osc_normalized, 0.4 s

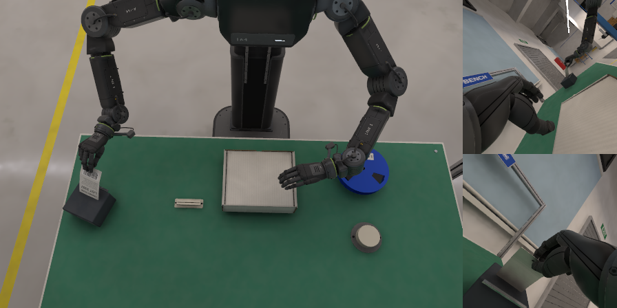R 495 -539 157, 78 -25 -58, 54 -21 82, 0, tips 13 34 104, 20 44 105, 5 44 105, -8 35 49, -18 34 44. L 511 94 168, 18 -64 -75, -20 72 -67, 47, tips 13 -10 105, 18 -69 106, 4 -69 105, -11 -70 102, -23 -71 92. Base. Camera 891 -56 1194, -41 -3 -91, -4 100 -1

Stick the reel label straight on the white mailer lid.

[-0.004, 0.002, 0.010, 0.000, 0.000, 0.000, 1.00, 0.000, 0.000, 0.000, 0.000, 0.000, 0.000, 0.000, 0.000, 0.000, 0.000, 0.000, 0.000, 0.000, 0.000, 0.000, 0.000, 0.000, 0.000, 0.000, 0.000, 0.000, -0.18, 0.000, 0.000, 0.000, 0.000, 0.000, 0.000, 0.000, 0.000, 0.000, 0.000, 0.000, 0.000, 0.000, 0.000, 0.000, 0.000, 0.000, 0.000]
